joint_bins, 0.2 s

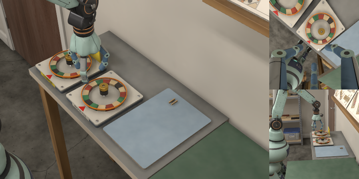R joints -13 6 120 -2 48 87, 369 87 176, 0 0 -100, 30 -95 0, 70, tips 0 -43 146, 37 21 146, -37 21 146. Torso joints 289. Base. Camera -82 -757 1002, 43 58 -69, 80 -60 -1

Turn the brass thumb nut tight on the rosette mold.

done
